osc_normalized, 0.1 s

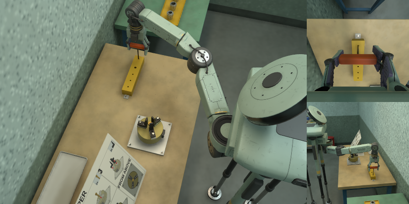R 726 -424 116, -3 1 -100, -100 -3 3, 78. Base. Camera 349 616 1351, 14 -52 -84, -96 -29 1

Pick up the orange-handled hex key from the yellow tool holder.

[0.003, -0.001, 0.053, 0.000, 0.000, 0.000, -0.14, 0.000, 0.000, 0.000]
